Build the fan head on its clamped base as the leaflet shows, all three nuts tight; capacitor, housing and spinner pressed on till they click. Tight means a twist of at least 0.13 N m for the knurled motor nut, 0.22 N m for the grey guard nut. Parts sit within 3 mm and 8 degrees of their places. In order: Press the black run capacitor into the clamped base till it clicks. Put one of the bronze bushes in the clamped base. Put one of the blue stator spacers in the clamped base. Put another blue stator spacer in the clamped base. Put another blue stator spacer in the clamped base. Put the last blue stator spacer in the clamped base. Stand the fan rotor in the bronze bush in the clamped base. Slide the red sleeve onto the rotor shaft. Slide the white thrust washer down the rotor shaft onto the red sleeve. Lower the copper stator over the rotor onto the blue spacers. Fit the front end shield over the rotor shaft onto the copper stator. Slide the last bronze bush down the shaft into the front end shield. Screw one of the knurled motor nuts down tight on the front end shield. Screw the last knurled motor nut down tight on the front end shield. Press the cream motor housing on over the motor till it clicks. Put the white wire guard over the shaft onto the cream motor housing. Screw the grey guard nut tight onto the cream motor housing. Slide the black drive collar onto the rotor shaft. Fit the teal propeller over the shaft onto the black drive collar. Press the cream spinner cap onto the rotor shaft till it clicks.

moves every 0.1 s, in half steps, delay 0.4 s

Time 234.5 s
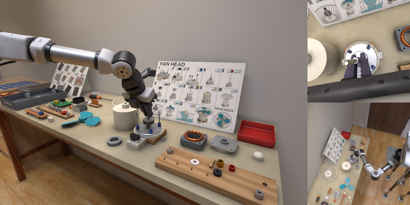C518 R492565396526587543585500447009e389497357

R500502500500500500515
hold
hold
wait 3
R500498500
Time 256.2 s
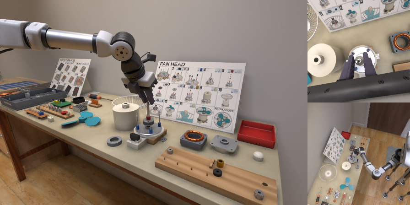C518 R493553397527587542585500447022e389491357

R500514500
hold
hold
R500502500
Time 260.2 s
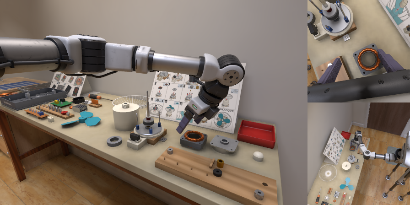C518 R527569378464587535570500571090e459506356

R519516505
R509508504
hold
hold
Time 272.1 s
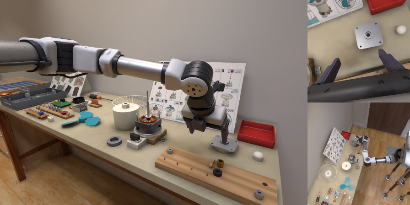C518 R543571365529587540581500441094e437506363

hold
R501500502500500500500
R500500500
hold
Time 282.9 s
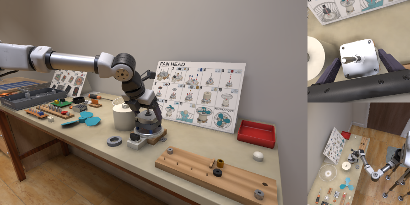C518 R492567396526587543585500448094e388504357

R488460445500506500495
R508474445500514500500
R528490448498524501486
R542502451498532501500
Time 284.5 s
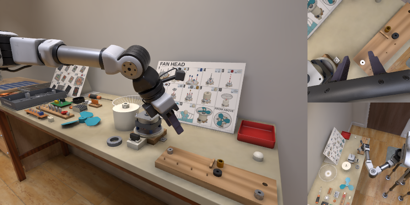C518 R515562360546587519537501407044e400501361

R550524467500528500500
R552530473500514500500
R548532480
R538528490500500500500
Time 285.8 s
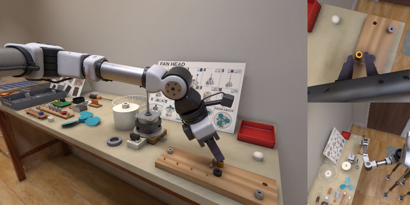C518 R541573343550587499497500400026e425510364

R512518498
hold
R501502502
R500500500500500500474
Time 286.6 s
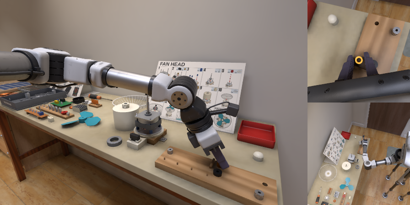C518 R545579343550587499497500400026e429513363

hold
hold
hold
R500484500
R496468505500498500500
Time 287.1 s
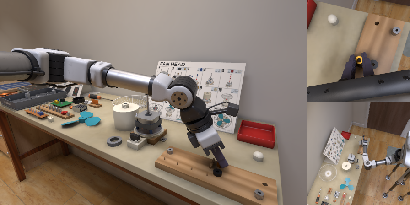C518 R545579343550587499497500400016e429513363

R477456520500488500500
R457452538500476500500
R442448551500468500500
R436448554500464500500
R433450556500464500500
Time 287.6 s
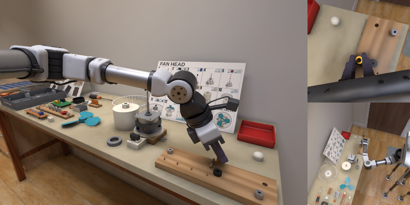C518 R544575344550587499499500400016e428511364

R434450558500464500500
R432450559500464500500e441458489
R431450557500464500500e445462487
R431450557500464500500e441466485
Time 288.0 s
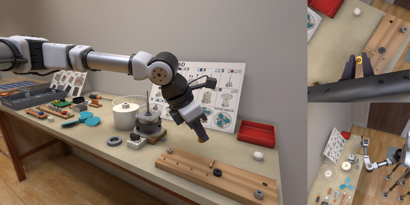C518 R531564354549587511522500403016e416505364

R433452556500464500500
R431450557498464501500
R431448557498462501500
R433452556500462500500
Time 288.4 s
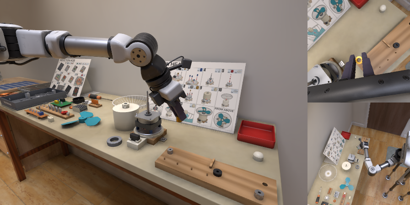C518 R517553367544586524547500412016e403497362

R436456554501464502500
R443462550501466502500
R453472543500468500500
R467488535500480500500
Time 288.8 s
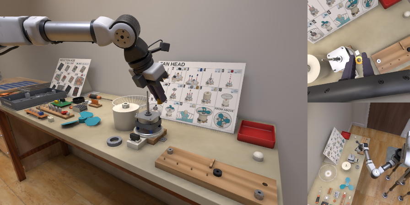C518 R502542379536587534570499428016e392490358

R481500527
R493502516
hold
R500500500
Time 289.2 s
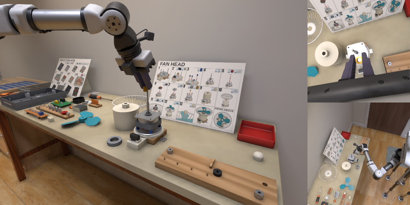C518 R491535388527587542585500447016e386485354

hold
R501500502
R508500509
R515500519
R517502522
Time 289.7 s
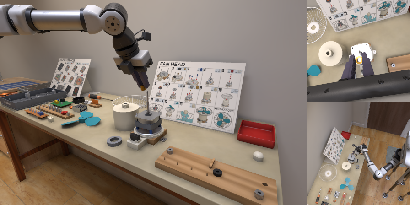C518 R489535391526587542585500448016e384485354

R513502520
R507506512
R503514505
R502520499504500503500
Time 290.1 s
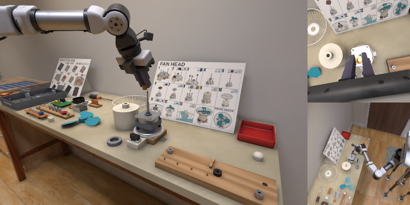C518 R491535394526587542585500448016e386485355

R502524499506500506500
R502532499505500509500
R502536499505500509500
R499534498505500509500
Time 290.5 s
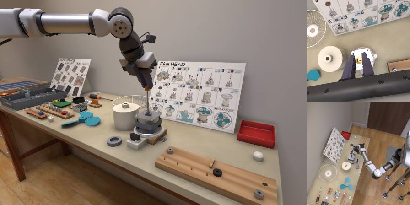C518 R492538396526587543585500448016e388487356

R499524498504500507500
R502516499504500507500
R503512498505500509500
R502510499
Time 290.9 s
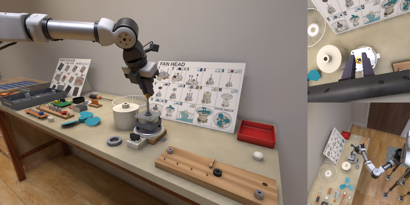C518 R493545396521586546585507448016e391487357

R500510500
R498508501496500493500
R498506501492500486500
R497506502490500483500
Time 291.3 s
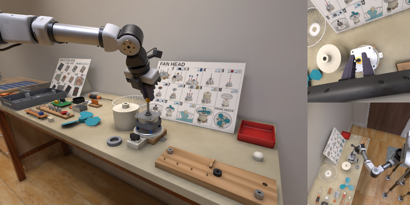C518 R493548396516586549584514448016e394487358

R497506502489500485500
hold
R500500500498500497500
R500500500
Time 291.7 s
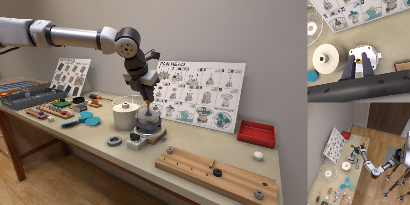C518 R493550396521586546585507448016e392490358

hold
R500502500
R500510500
R500520500
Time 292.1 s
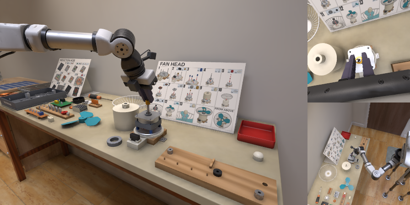C518 R492550396526587542585500448016e389493357

R500530500501500502500
R500534500502500503500
R500530500504500507500
R498520501507500508500
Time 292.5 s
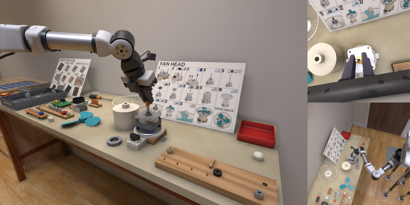C518 R492552396526587542585500448016e388493357

R498512501
R500510500501500502500
R503506501
R504502500
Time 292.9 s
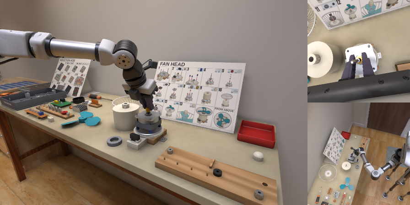C518 R492558396523587544585504447016e390496358

R505502497
R503502496
R500500496
R497500495
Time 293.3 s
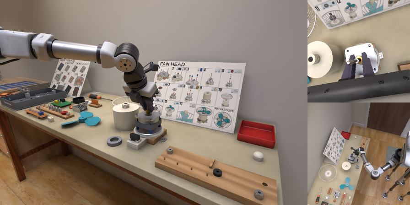C518 R492560396522586545585506448016e391496358

R499502498498500497500
R500504500494500494500
R499506503493500492500
R498508501
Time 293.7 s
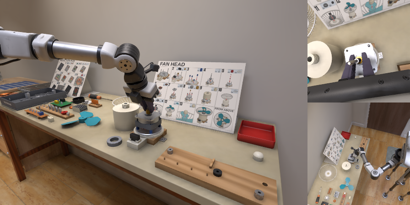C518 R492560396522586546585506448016e391496358

R498504501498500497500
R500502500
hold
hold
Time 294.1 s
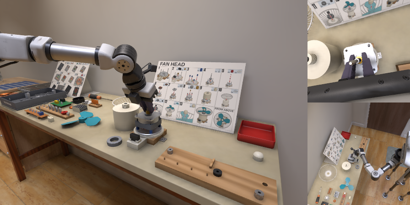C518 R492561396525587543585501448016e389498358

R500502500500500500510
hold
hold
hold
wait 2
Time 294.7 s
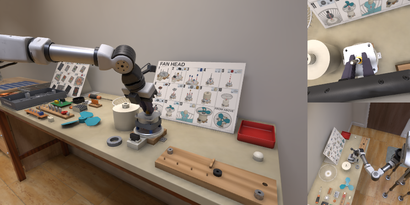C518 R492561396526587543585500448016e389499357

R496496497
R492486491
R487482473
R480490447
R482500439498494501500
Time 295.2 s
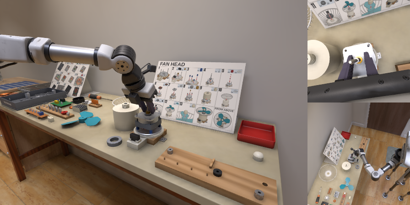C518 R492561396527587543585500447026e389499357

R495506450493484504500
R507510464488476507500
R511514471486470508500
R512514473485468506500e549496518
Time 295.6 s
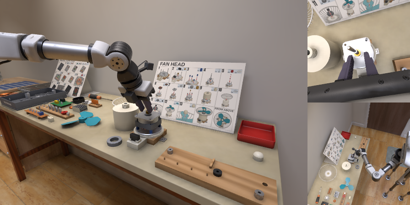C518 R490559390526587543585500448026e385497356

R516514471484468504500
R518514471484466504500
R522518469484466504500
R524518468483468503500
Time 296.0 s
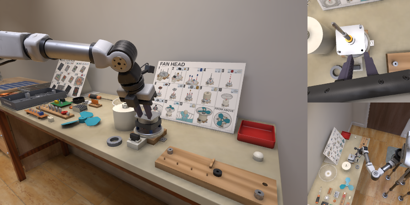C518 R490560381516590540592500462026e391497358

R524518466482468501500
R525516467482466501500
R524516468484466500500
R524516468483468498500
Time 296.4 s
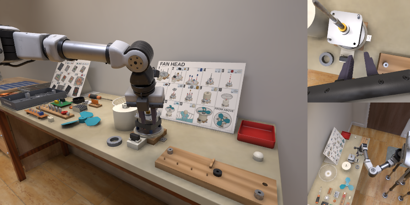C518 R494564375505595532599500486026e402498362

R523516471485468497500
R522514474484468495500
R521514477484468495500
R520514479485468494500
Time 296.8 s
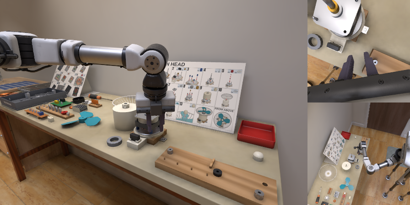C518 R499567368498598520599500511026e411503363

R522516478487472493500
R525520484491480496500
R523524492
R517520497499498498500
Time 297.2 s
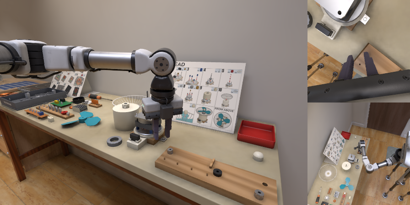C518 R504570362497600507594500534026e415508364

hold
hold
hold
R500508500
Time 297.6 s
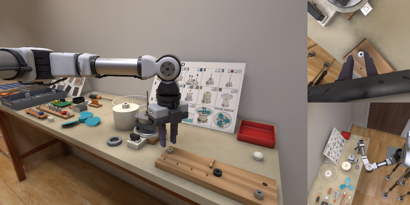C518 R508574359499600500588501548026e419512364

R500516500
R500520500
R501516502
R501510502
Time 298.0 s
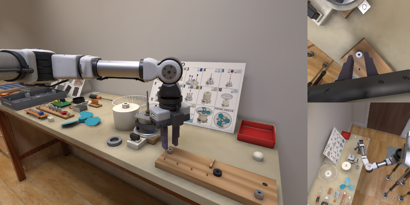C518 R509576359500600500588500548026e420513364

R500504500
hold
R500500500500500500474
hold
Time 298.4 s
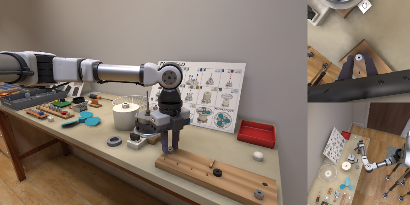C518 R510579359500600500588500548026e420515363

hold
hold
hold
hold
hold
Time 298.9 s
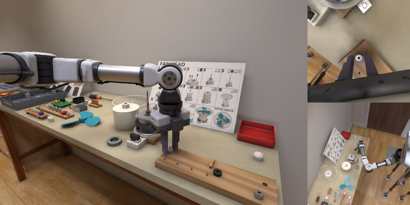C518 R510580359500600500588500548022e420515363

hold
R498482501
R495466503500498500500
R485462513500486500500
R472466523500472500500
R464468529500464500500
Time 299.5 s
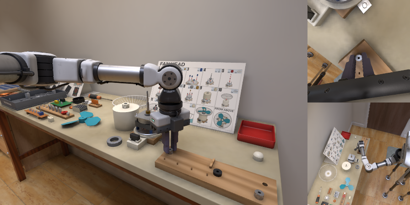C518 R509579359500600500588500548016e420515363

R460472531498462501500
R460472531498462501500
R460472531500462500500
R460472531500462500500
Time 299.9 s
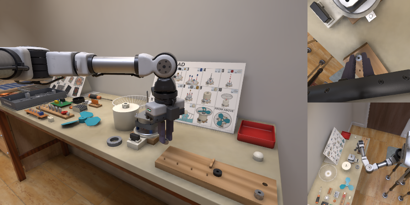C518 R505572362500600500581500559016e416511363

R460474531500462500500e467494494
R460472531500462500500e464494493
R460474531500462500500e471490493
R463474532500462500500e468488493
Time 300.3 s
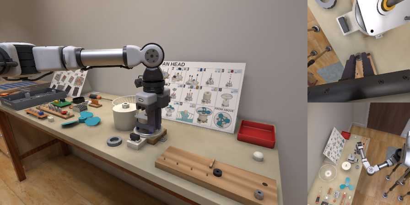C518 R497566369500600500561500579016e408509363

R468476532500462500500e475490493
R472482532501462502500
R477484533501464502500
R485488543500474500500
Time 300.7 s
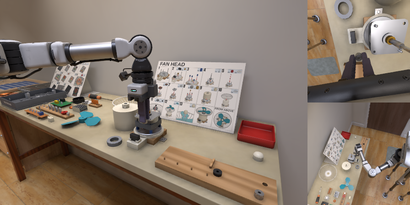C518 R488560376500600500536500593016e400507361

R494492551500484500500
R503500546500492500500
R510506534
R508504518
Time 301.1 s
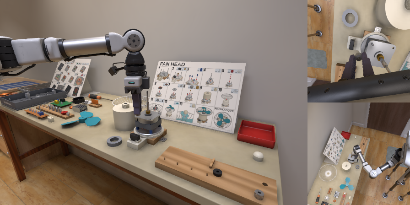C518 R483556383500600500510500600016e396505360

hold
R501500502
hold
hold
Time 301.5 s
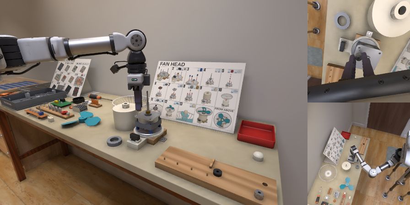C518 R483556391500600500505500600016e399504361

R494502501
R487506501
R485506502
R488506502
R491508500
